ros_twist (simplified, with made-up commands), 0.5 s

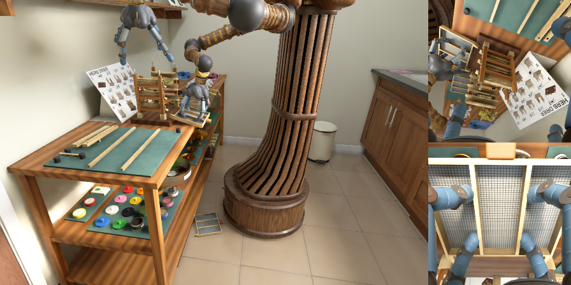R 495 149 832, 24 -5 -97, 82 55 18, 95, tips 0 -58 178, 58 3 178, 3 57 178, -57 -3 178. L 674 405 1181, 5 -25 -97, 56 81 -18, 180, tips 0 100 179, 146 0 157, 0 -99 179, -145 0 158. Base. Camera 427 1475 1302, -3 -90 -44, -100 4 0

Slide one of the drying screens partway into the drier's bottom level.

right_twist: {linear: {x: -0.016, y: 0.000, z: 0.100}, angular: {x: 0.09, y: 0.35, z: -0.03}}
right_gripper: {position: 0.080}
right_thumb: {thumb_x: 0.000, thumb_y: 0.000, thumb_z: 0.000}
right_index: {index_x: 0.000, index_y: -0.002, index_z: -0.001}
right_middle: {middle_x: -0.004, middle_y: 0.000, middle_z: -0.002}
right_ring: {ring_x: 0.000, ring_y: 0.005, ring_z: 0.000}
left_twist: {linear: {x: 0.000, y: 0.000, z: 0.000}, angular: {x: 0.00, y: 0.00, z: 0.00}}
left_gripper: {position: 0.180}
left_thumb: {thumb_x: 0.000, thumb_y: 0.000, thumb_z: 0.000}
left_index: {index_x: 0.000, index_y: 0.000, index_z: 0.000}
left_middle: {middle_x: 0.000, middle_y: 0.000, middle_z: 0.000}
left_ring: {ring_x: 0.000, ring_y: 0.000, ring_z: 0.000}
cmd_vel: {linear: {x: 0.000, y: 0.000}, angular: {z: 0.000}}
